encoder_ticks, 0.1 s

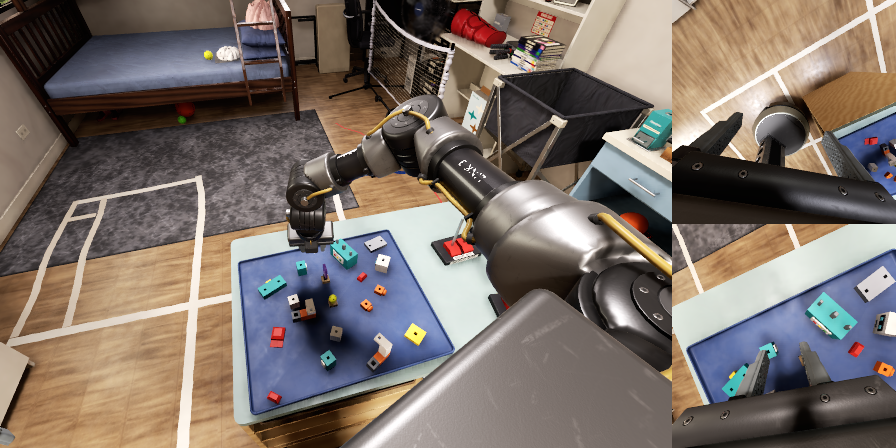R joints 84 27 -120 81 -55 -20 -6, 613 -300 116, 29 -17 -94, -50 -87 0, 43. L joints 117 48 -126 133 -67 3 -162, 399 320 299, 0 -1 -100, 48 -88 1, 110. Torso joints 801. Base. Camera 117 -44 779, 58 -39 -72, -56 -83 0
3006,2360,686,2972,1417,1821,1985,43,3378,2595,617,3556,1288,2084,204,110,801,0,0,2048

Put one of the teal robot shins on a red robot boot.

2979,2309,651,2909,1493,1839,1888,43,3380,2594,618,3557,1287,2087,205,110,800,0,0,2048
